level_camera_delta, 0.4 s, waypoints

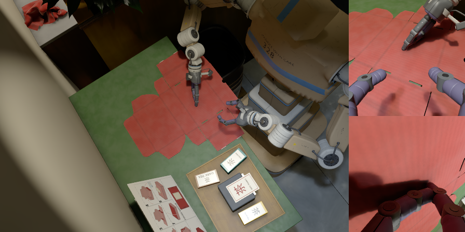R -144 1689 687, -10 76 -65, 31 -59 -74, 0, tips 0 26 136, 0 33 156. L -4 1579 579, -72 53 45, 53 0 85, 56, tips 0 37 146, 0 -35 147. Base. Camera 2549, -13 93 33, 99 14 0

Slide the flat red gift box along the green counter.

R499466506501503494500t500505495i500477498 L498510502500500500502t500501500i500499500 B500500500
